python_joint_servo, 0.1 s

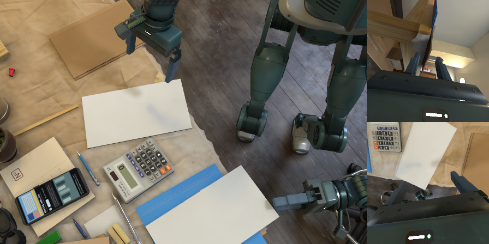R joints 25 113 -19 125 -82 76 -127, 343 -433 130, 22 -14 -96, -43 -90 3, 109. L joints 75 20 -114 73 -114 -33 -74, 569 -80 6, 39 -92 1, 0 1 100, 40. Torso joints 327. Camera 820 -229 911, -40 -11 -91, -24 97 -1
right.servo_j([0.445, 1.968, -0.339, 2.190, -1.429, 1.332, -2.216])
right.gripper.move(0.109)
left.servo_j([1.317, 0.352, -1.983, 1.281, -1.987, -0.575, -1.299])
left.gripper.move(0.040)
torso.move(0.327)

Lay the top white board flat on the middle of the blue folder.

left.servo_j([1.325, 0.465, -1.996, 1.393, -2.004, -0.588, -1.321])
left.gripper.move(0.080)
